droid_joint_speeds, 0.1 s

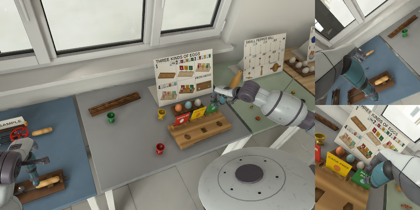R joints 109 84 -69 120 67 -59 36, 690 -429 127, 7 1 -100, 99 8 7, 0, tips 21 49 153, 29 68 154, 5 67 154. L joints 49 70 25 122 74 -98 23, 579 507 261, 0 0 -100, -100 0 0, 119, tips 21 14 152, 30 -130 154, 6 -130 154. Torso joints 278. Base. Camera 110 312 1022, 57 -34 -75, -41 -91 10

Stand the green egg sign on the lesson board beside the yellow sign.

[-0.04, 0.02, -0.01, -0.02, -0.01, 0.06, -0.03, 1.00, 0.000, 0.000, 0.000, 0.000, 0.000, 0.000, 0.000, 0.000, 0.000, 0.00, 0.00, 0.00, 0.00, 0.00, 0.00, 0.00, 0.00, 0.000, 0.000, 0.000, 0.000, 0.000, 0.000, 0.000, 0.000, 0.000, 0.000, 0.000, 0.000, 0.00]
